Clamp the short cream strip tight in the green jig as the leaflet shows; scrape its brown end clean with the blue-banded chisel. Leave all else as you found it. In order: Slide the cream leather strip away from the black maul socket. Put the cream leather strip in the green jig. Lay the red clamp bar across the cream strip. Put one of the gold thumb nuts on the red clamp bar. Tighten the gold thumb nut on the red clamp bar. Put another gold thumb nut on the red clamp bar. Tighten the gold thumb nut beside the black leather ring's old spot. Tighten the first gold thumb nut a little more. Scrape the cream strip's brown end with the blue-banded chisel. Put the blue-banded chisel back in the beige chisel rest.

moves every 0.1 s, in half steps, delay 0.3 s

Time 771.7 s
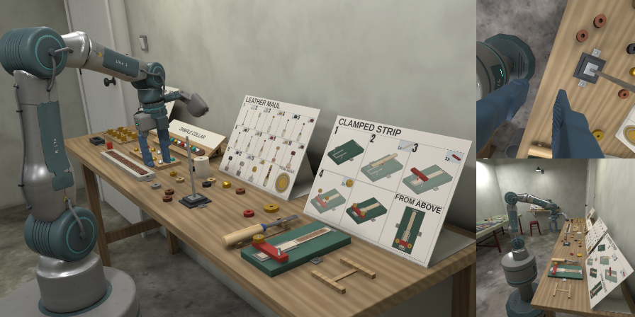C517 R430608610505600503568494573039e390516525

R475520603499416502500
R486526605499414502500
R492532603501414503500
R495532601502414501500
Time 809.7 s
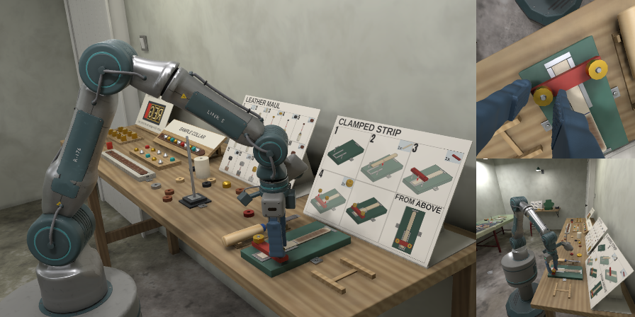C517 R511637519501600510514490598036e428525514

R464494526500406500500
R464498526500406500500
R465498524500406500500
R465498524500406500500
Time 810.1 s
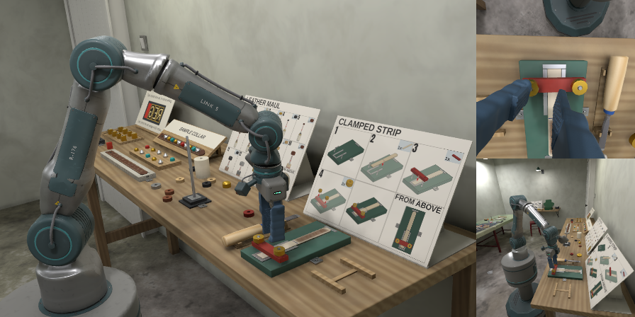C517 R504633525495600508447490584036e424523516

R465500523499410502500
R468514521499422502500
R476528517500438500500
R487538508500464500500
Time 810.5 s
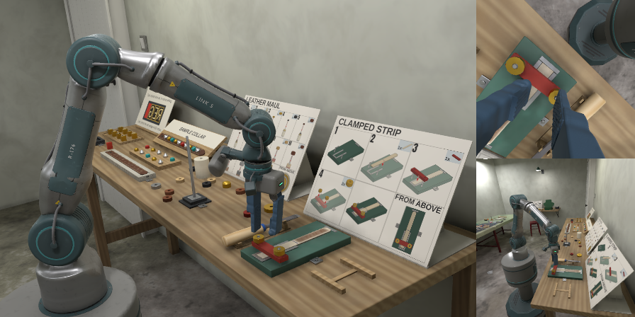C517 R497634531491600503406490531036e421522519

R495538503500488500479
R503524499
R505506497
hold
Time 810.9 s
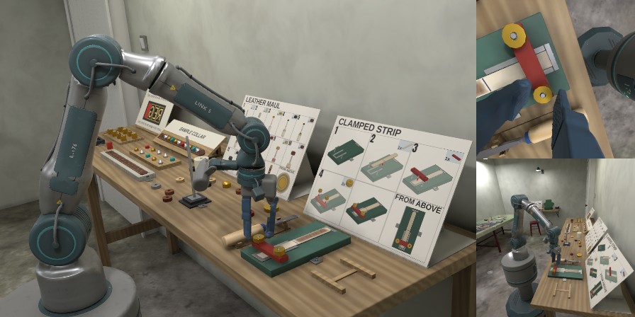C517 R495642532490600500401490509031e423523521

hold
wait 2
R497498501500522500500
R499498504500546500500
R499498508500574500500
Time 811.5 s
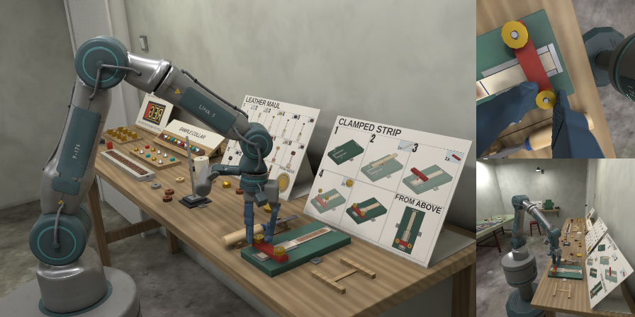C517 R496642532490600501401490509026e424524521

R503498509502588501500
R504498508502572501500
R501498504500548500500
R501498503500536500500
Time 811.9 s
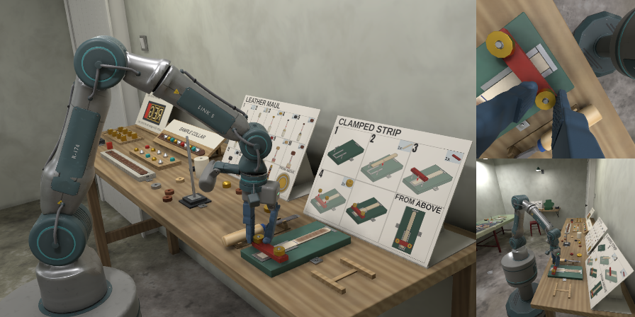C517 R496642533492600504412491547027e424524520

R501498503502534501500
R496498499500490500500
hold
hold
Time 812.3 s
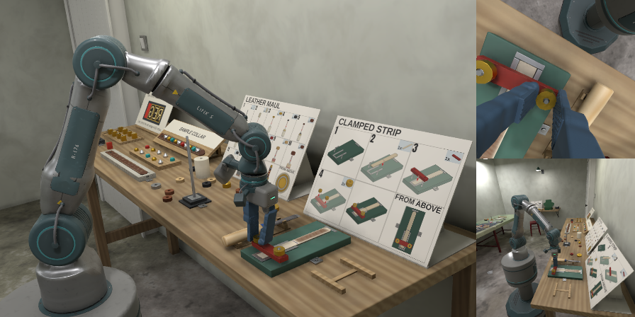C517 R497642534493600507434490575025e424523520

hold
hold
R497498501500510500500
R499498502501526498500
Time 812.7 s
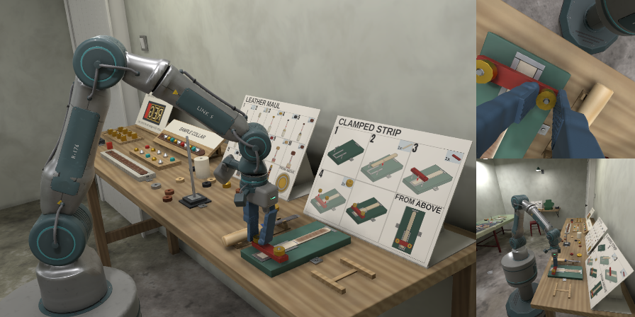C517 R497642534493600506430490570025e424523520

R501498504503544499500
R503498505502558501500
R503498503502564501500
R505498504500566500500
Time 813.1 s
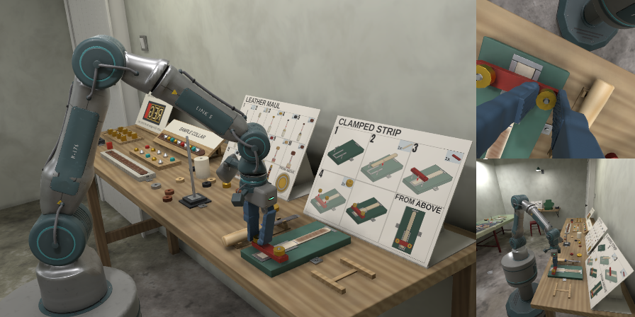C517 R497642534495600508442491581025e423523520

R504498501500566500500
R506498500500564500500
R505498497502564501500
R505498497502564501500
